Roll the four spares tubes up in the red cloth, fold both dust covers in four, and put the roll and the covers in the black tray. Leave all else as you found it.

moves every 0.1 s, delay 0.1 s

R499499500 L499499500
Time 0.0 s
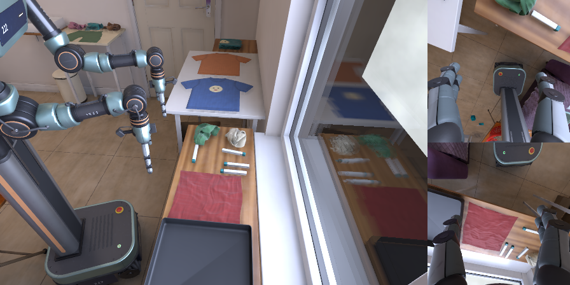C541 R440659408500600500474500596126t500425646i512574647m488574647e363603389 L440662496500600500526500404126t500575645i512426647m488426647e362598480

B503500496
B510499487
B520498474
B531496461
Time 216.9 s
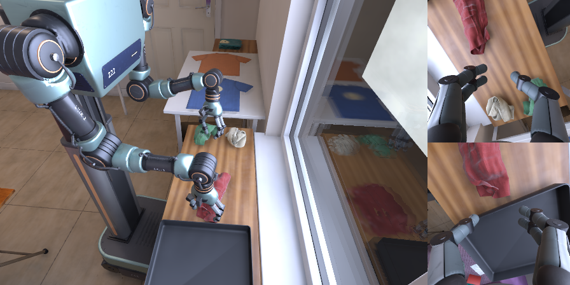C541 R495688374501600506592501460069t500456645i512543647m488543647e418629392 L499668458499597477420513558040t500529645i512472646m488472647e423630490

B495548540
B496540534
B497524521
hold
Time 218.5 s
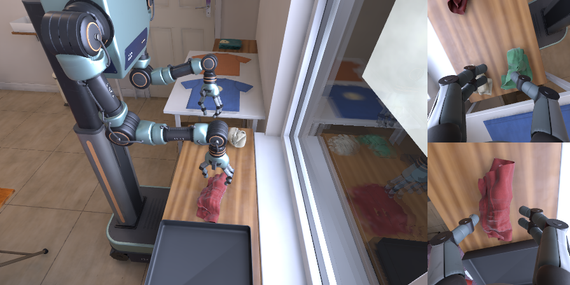C541 R504690406500600505596501471072t500455645i512544647m488544647e424629410 L498669490501597476414513548040t500529645i512472646m488472647e419630508

R500528499499503500500
R499527500
R499522500
R499518500
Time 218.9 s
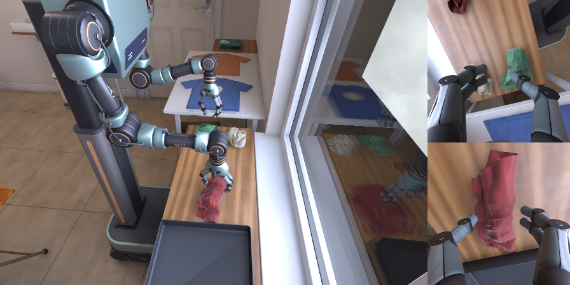C541 R504701406500600505595501468075t500453645i512546647m488546647e425629409 L498669490501597476414513548040t500529645i512472646m488472647e419630508

R499515500499501500500
R499513500
R499510500499500499500
R499506500
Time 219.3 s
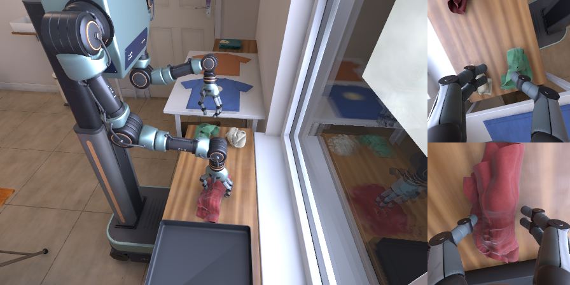C541 R504708406500600504594501467075t500453645i512546647m488546647e427629408 L498669490501597476414513548040t500529645i512472646m488472647e419630508

R499503501
hold
hold
hold
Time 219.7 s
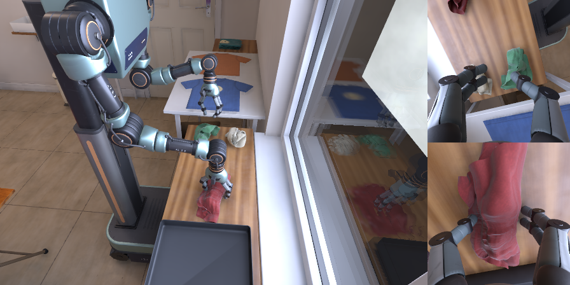C541 R504710406501600503594500467075t500453645i512546647m488546647e427629408 L498669490501597476414513548040t500529645i512472646m488472647e419630508

hold
Rt500505500i500496500m500496500
Rt500512500i500488500m500488500
Rt500512500
Rt500512500i500488500m500488500
Rt500512500i500488500m500488500
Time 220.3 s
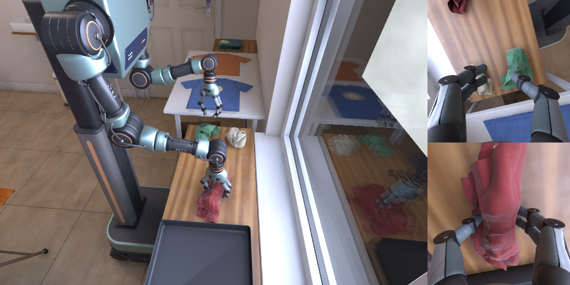C541 R504710406501600503594500467053t500465645i512535647m488535647e427629408 L498669490501597476414513548040t500529645i512472646m488472647e419630508

Rt500512500i500488500m500488500
Rt500506500i500487500m500487500
Rt500504499i500497499m500497499
Rt500509498i500494498m500494498
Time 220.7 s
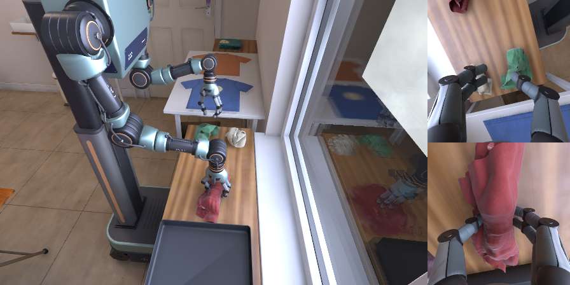C541 R504709406501600503594500467048t500465647i512530648m488530648e427629408 L498669490501597476414513548040t500529645i512472646m488472647e419630508

Rt500514497i500492497m500492497
Rt500514497i500490498m500490498
Rm500490498
Ri500490498
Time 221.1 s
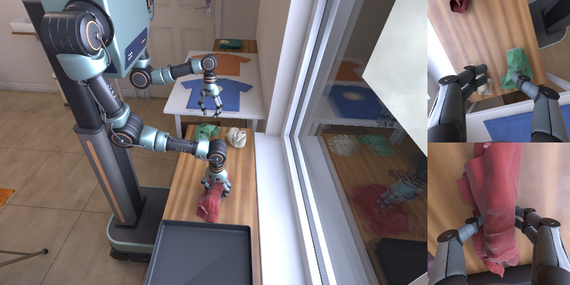C541 R504710406501600503594500467047t500467646i512531647m488531647e427629408 L498669490501597476414513548040t500529645i512472646m488472647e419630508

hold
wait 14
R499498499
R499497499
R499495500
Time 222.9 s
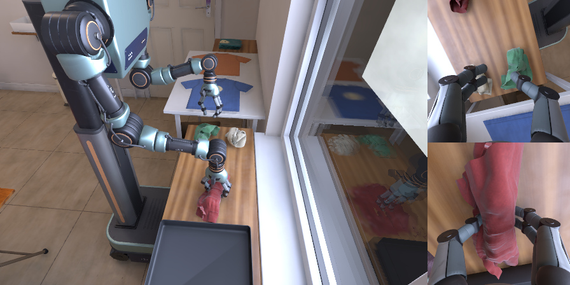C541 R504709406501600503594500467047t500467646i512531647m488531647e427629408 L498669490501597476414513548040t500529645i512472646m488472647e419630508

R500493500
R500490500
R501489500500499499500
R504487500500497495500
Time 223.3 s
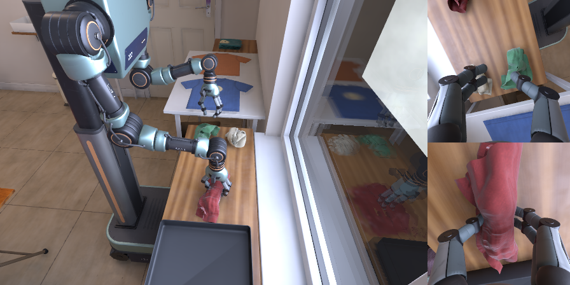C541 R504706406501600503594500467045t500468646i512530647m488530647e426629409 L498669490501597476414513548040t500529645i512472646m488472647e419630508

R508485500500495492500
R511486500500495490500
R512488499500495490500
R511490499499495491500
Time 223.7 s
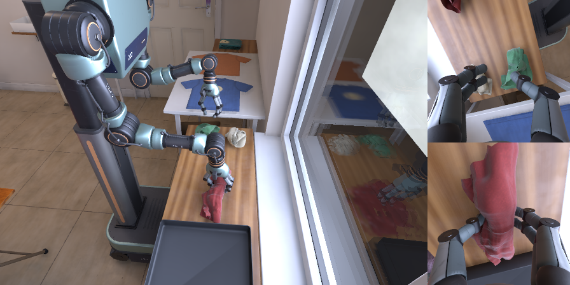C541 R509700406514599503596487475044t500468646i512530647m488530647e422630410 L498669490501597476414513548040t500529645i512472646m488472647e419630508

R512491498499496491500
R513493499499496491500
R513494498499496491500
R514494498498496491500
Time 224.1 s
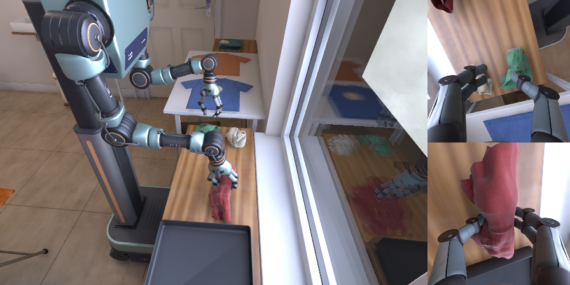C541 R514698405526597503595475480044t500468646i512530647m488530647e421630410 L498669490501597476414513548040t500529645i512472646m488472647e419630508

R514495498498496491500
R512497499498496493500
R508498499499498495500
R504498499499499497500
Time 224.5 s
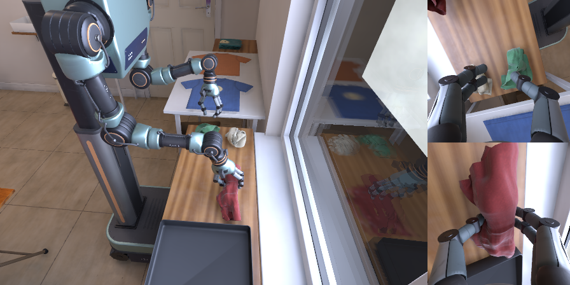C541 R520696404536593502592464487044t500468646i512530647m488530647e421630409 L498669490501597476414513548040t500529645i512472646m488472647e419630508

hold
hold
hold
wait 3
R504498500500500497500
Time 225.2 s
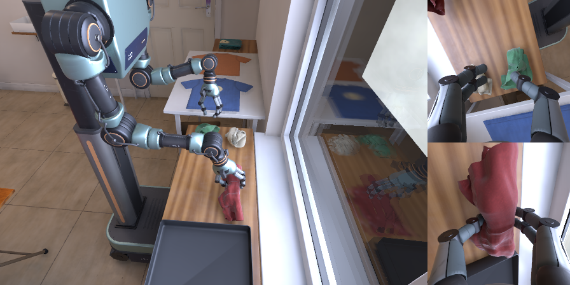C541 R521696404538593501592463487044t500468646i512530647m488530647e421630409 L498669490501597476414513548040t500529645i512472646m488472647e419630508

R508496500499499494500
R513495500498499491500
R516494500498499489500
R517494500498499488500
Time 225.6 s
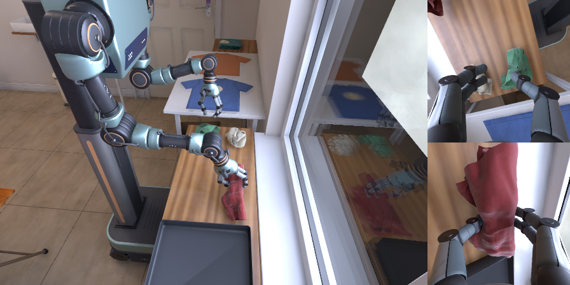C541 R526695404547588500588454489044t500468646i512530647m488530647e420630410 L498669490501597476414513548040t500529645i512472646m488472647e419630508

R516495499498500488500
R515496499498500487500
R514498500499499487500
R513499500499500487500
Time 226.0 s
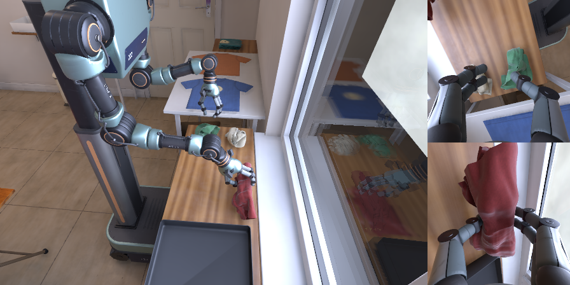C541 R534693404564577498577436492044t500468646i512530647m488530647e420630410 L498669490501597476414513548040t500529645i512472646m488472647e419630508

R513499499499500487500
R512500500499500486500
R512502499499500485500
R511504499499501485500
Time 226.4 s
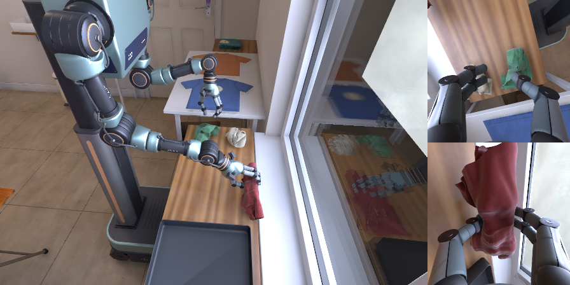C541 R541693403578562496562422493044t500468646i512530647m488530647e420630409 L498669490501597476414513548040t500529645i512472646m488472647e419630508

R509504499499501486500
R506505500499500491500
R503506500499500495500
R501507500500500498500
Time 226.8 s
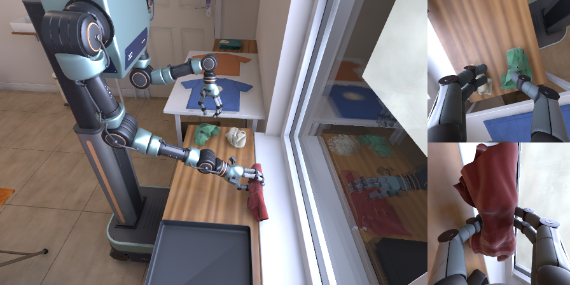C541 R544696403586550495550413494044t500468646i512530647m488530647e423630408 L498669490501597476414513548040t500529645i512472646m488472647e419630508

R498509500
R496508500
R494507501
R492506501
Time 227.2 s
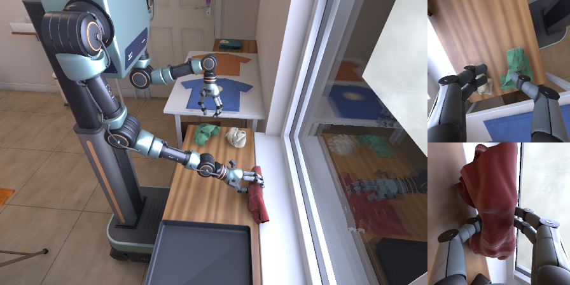C541 R543700403587550495550413494044t500468646i512530647m488530647e424630407 L498669490501597476414513548040t500529645i512472646m488472647e419630508

R491505501
R490504501
R490503500500500501500
R490503500
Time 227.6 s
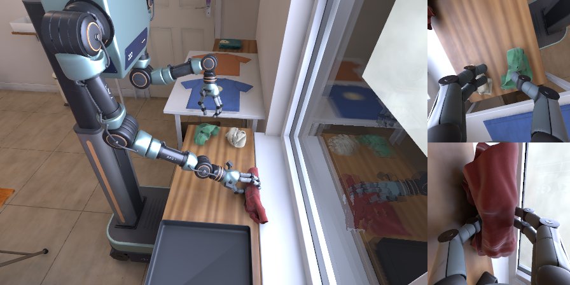C541 R540702403586550495550414494044t500468646i512530647m488530647e422630407 L498669490501597476414513548040t500529645i512472646m488472647e419630508

R491501501500500502500
R492500501500500502500
R494500501
R496500500500500501500
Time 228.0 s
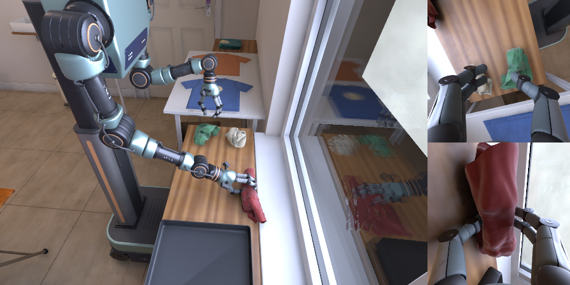C541 R536703404585552495552415493044t500468646i512530647m488530647e419630408 L498669490501597476414513548040t500529645i512472646m488472647e419630508

hold
hold
hold
hold
hold
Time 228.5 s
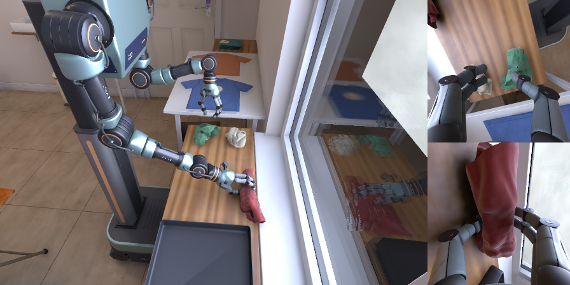C541 R536703404585553495553415493044t500468646i512530647m488530647e419630408 L498669490501597476414513548040t500529645i512472646m488472647e419630508

R500498500
hold
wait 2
R498499499500500503500
R497499499500500506500
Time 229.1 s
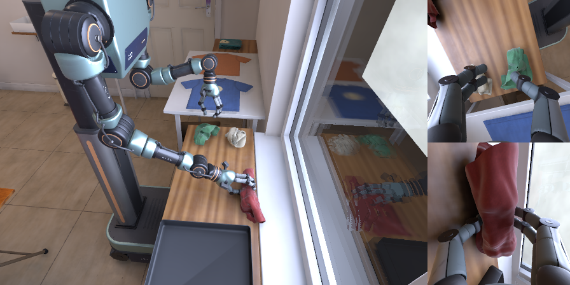C541 R536703403584555495554416493044t500468646i512530647m488530647e419630408 L498669490501597476414513548040t500529645i512472646m488472647e419630508

R497500500501500510500
R497500501501500513500
R498500501501499514500
R499500500501499514500
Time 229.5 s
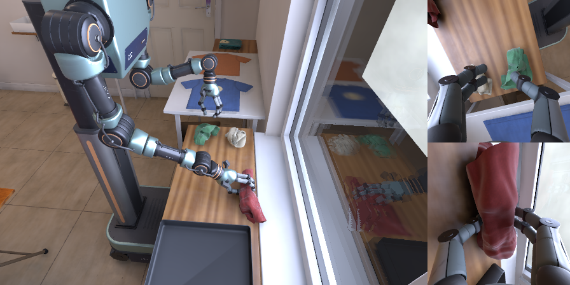C541 R535704404573568496568427492044t500468646i512530647m488530647e420630408 L498669490501597476414513548040t500529645i512472646m488472647e419630508

R500500499501500515500
R501501500501500515500
R501501500501500514500
R500501500501500514500
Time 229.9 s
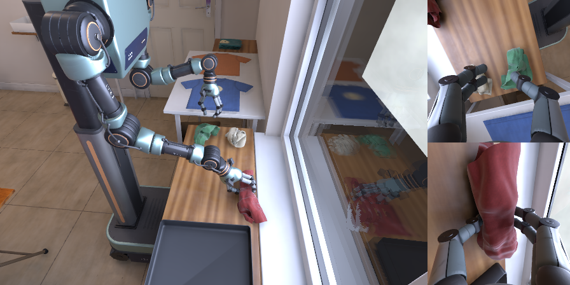C541 R535705404558581498581442491044t500468646i512530647m488530647e427629408 L498669490501597476414513548040t500529645i512472646m488472647e419630508

R500501500501500514500
R501501500501499515500
R501501500501499515500
R500502500501500514500
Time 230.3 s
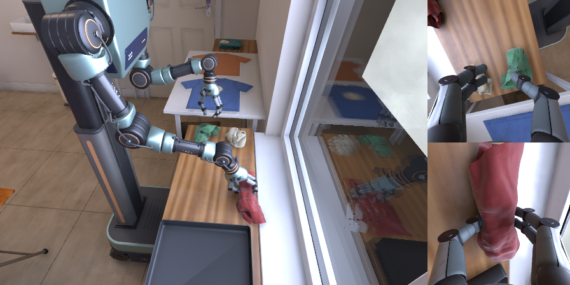C541 R535706404540592500591460491044t500468646i512530647m488530647e438627406 L498669490501597476414513548040t500529645i512472646m488472647e419630508

R500503500501500514500
R500503500501500515500
R500504500501500515500
R500504500501500514500
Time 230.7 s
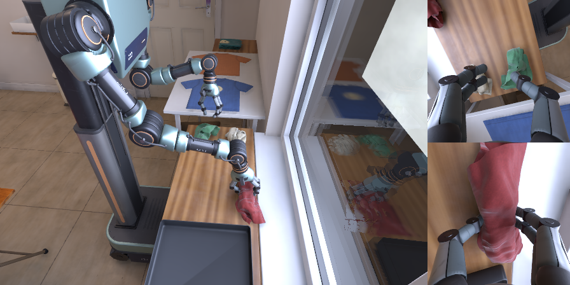C541 R535708404517599502598484491044t500469646i512531647m488530647e451623404 L498669490501597476414513548040t500529645i512472646m488472647e419630508

R499503500501500511500
R499503499501500508500
hold
R498502500500500501500
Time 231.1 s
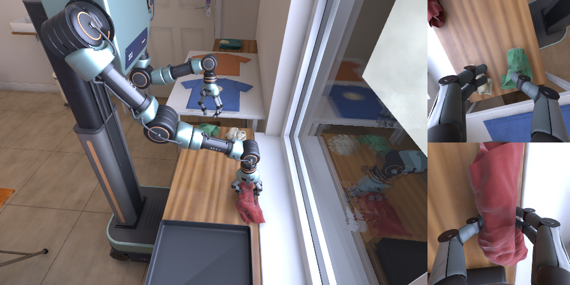C541 R536708404504600503599496491044t500469646i512531647m488530647e460618402 L498669490501597476414513548040t500529645i512472646m488472647e419630508

hold
hold
hold
hold
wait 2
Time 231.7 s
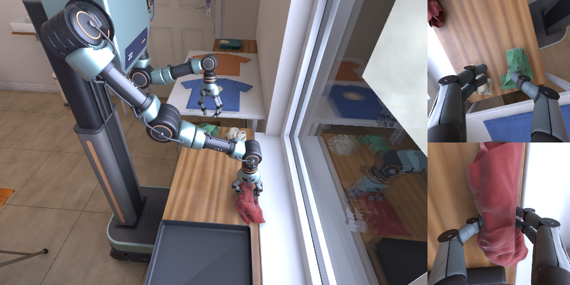C541 R536708404504600503600497491044t500469646i512531647m488530647e461617402 L498669490501597476414513548040t500529645i512472646m488472647e419630508

R498500500t500509498i500492498m500492498
R498499500t500502499i500499499m500499499
R499499500t500493500i500507500m500507500
Rt500489500i500510500m500510500
Rt500488500i500510500m500510500
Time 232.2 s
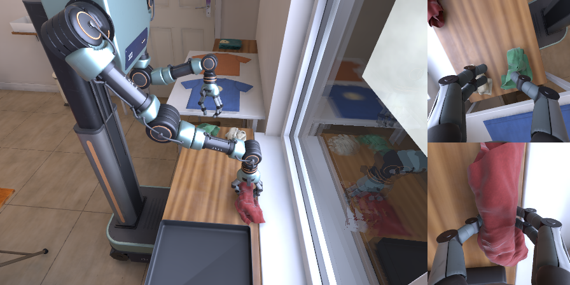C541 R535708404504600503599497491055t500464645i512536647m488535647e460618402 L498669490501597476414513548040t500529645i512472646m488472647e419630508

Rt500493500i500506500m500506500
Rt500498500i500502500
hold
R499496500
R499493500
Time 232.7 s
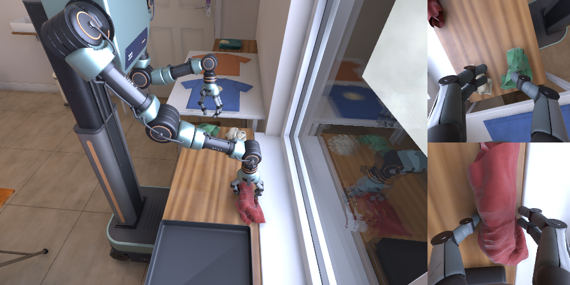C541 R535708404504600503599496491066t500458645i512541647m488541647e460618402 L498669490501597476414513548040t500529645i512472646m488472647e419630508

R499488500
R499483500
R499478500
R499473500
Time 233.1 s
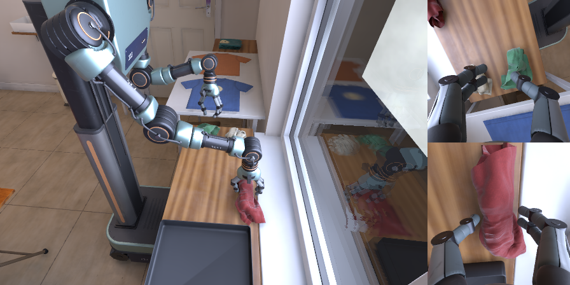C541 R535702404504600503599496491066t500458645i512541647m488541647e456620403 L498669490501597476414513548040t500529645i512472646m488472647e419630508

R497468499
R495466497
R493470496
R491476496
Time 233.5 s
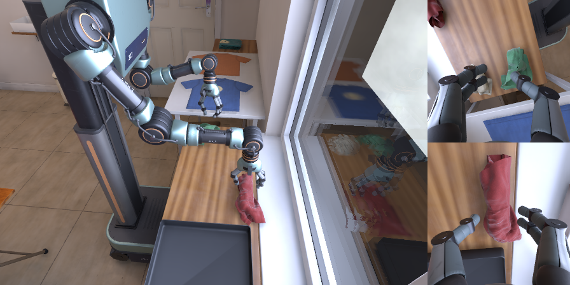C541 R534689403504600503599496491066t500458645i512541647m488541647e452622404 L498669490501597476414513548040t500529645i512472646m488472647e419630508

R493486497
hold
hold
hold
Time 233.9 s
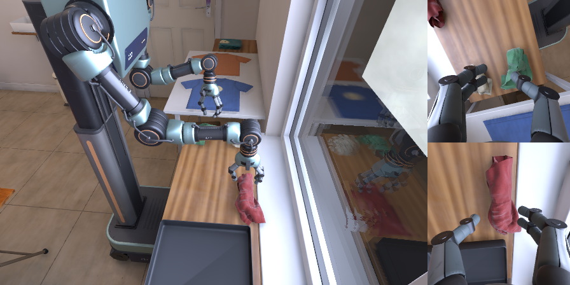C541 R532684402504600503599496491066t500458645i512541647m488541647e450623404 L498669490501597476414513548040t500529645i512472646m488472647e419630508

R492497504504500500500t500504500i500496500m500496500
R483495508508500500500t500505500i500495500m500495500
R474494512512499500500t500505500
R468493516515499499500t500505500i500495500m500495500
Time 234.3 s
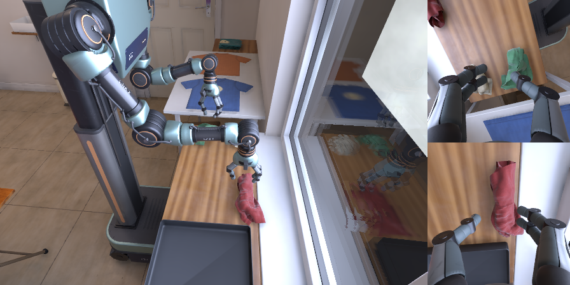C541 R528683405504599511599497490059t500461645i512538647m488538647e444626403 L498669490501597476414513548040t500529645i512472646m488472647e419630508

R464493518518500499500t500502500i500498500m500498500
R464493518518500500500t500506499i500495499m500495499
R465493517518500500500t500502500i500498500m500498500
R465493518518500500500t500505499i500496499m500496499
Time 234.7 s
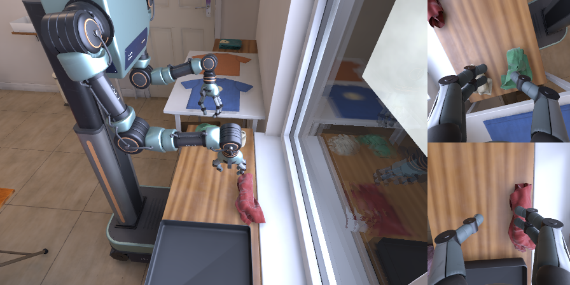C541 R513680413506593536599498490050t500466645i512534647m488534646e428630399 L498669490501597476414513548040t500529645i512472646m488472647e419630509

R465493518518499499500t500499500i500500501m500500501
R465493518518499499500i500501500m500501500
R465494518518500500500i500501500m500501500
R465494518518500500500
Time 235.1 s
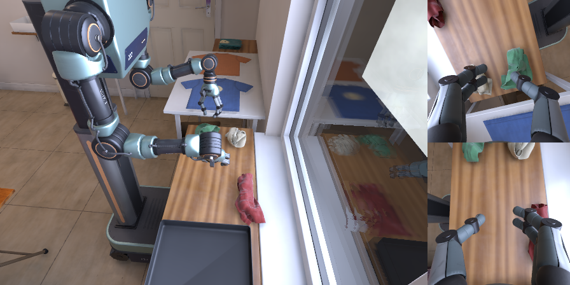C541 R498677422507580559600498490049t500466645i512533647m488533647e413631394 L498669490501597476414513548040t500529645i512472646m488472647e419630509

R465494518518499499500
R466494518517499499500
R472495514514500500500
R479496510510500500500
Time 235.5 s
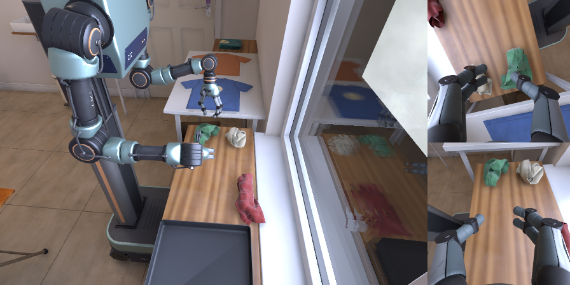C541 R482674431508561579600500491050t500466645i512533646m488533646e399629391 L498669490501597476414513548040t500529645i512472646m488472647e420630509

R490497506506500500500
R497499502502500500500
hold
hold
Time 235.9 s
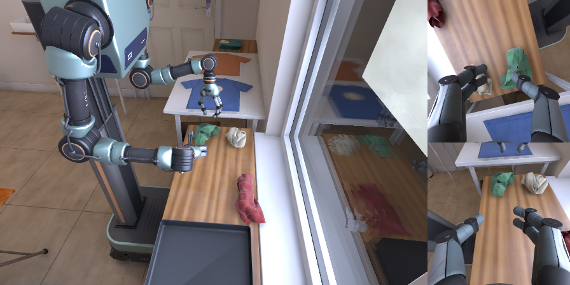C541 R480674432508557582600500490050t500466645i512533646m488533646e397628390 L498669490501597476414513548040t500529645i512472646m488472647e420630509

hold
hold
R498500501
hold
hold
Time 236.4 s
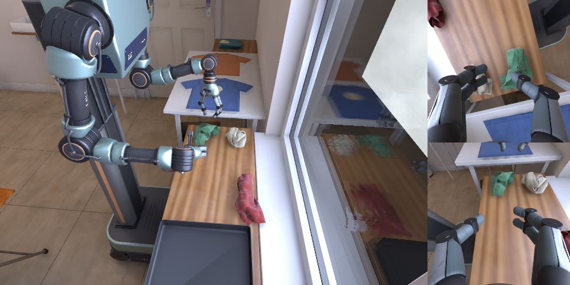C541 R480674433508557582600500491050t500466645i512533646m488533646e397628391 L498669490501597476414513548040t500529645i512472646m488472647e420630508

hold
R503503503502502502500t500508500i500492500m500492500 L502498502497499502500
R507507506504505505500t500511500i500488500m500488500 L506497504493498504500
R511511509506508507500t500505500i500496500m500496500 L510495507489497507500
R514515512508511509500t500503499i500497499m500497499 L513494508486497509500
